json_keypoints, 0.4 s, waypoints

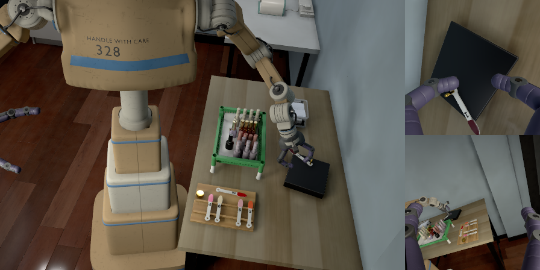R 428 -246 478, 23 97 -7, 87 -24 -43, 126, tips 0 -74 146, 0 74 147. L 229 599 94, 27 41 -87, 2 -91 -42, 38, tips 0 31 132, 0 -24 131. Base. Camera 1113 33 1123, -71 15 -69, 14 99 7
{"right": {"points": [400.0, -362.5, 486.5, 364.1, -228.7, 509.5, 491.2, -263.5, 446.3], "thumb": [0.0, -74.4, 146.1], "index": [0.0, 73.6, 146.7]}, "left": {"points": [196.6, 549.4, 198.9, 229.2, 572.8, 82.2, 227.9, 625.2, 106.7], "thumb": [0.0, 30.8, 131.6], "index": [0.0, -23.8, 130.8]}, "base": [0.0, 0.0, 0.000]}

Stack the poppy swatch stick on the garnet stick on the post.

{"right": {"points": [399.8, -363.0, 486.5, 363.8, -229.1, 509.5, 491.0, -263.9, 446.5]}, "left": {"points": [256.5, 491.1, 206.5, 278.8, 504.4, 87.0, 297.7, 543.6, 104.0], "thumb": [0.0, 22.6, 130.5], "index": [0.0, -20.2, 130.7]}, "base": [0.1, 0.1, 0.000]}
